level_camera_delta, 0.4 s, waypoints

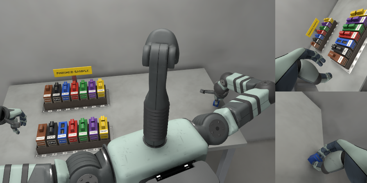R 420 998 1098, 0 100 0, 43 0 90, 12, tips 13 26 104, 19 51 105, 6 50 106, -9 34 52. L -461 799 736, 0 100 0, -12 0 -99, 30, tips 13 -18 105, 20 -60 105, 6 -60 105, -9 -34 56. Base. Camera 1873, 0 64 77, 100 0 0

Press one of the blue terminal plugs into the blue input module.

R500497500500500500488t501510497i499495499m499494497r500501497 Lt500501499i500500500m500500500r500500500 B500500500
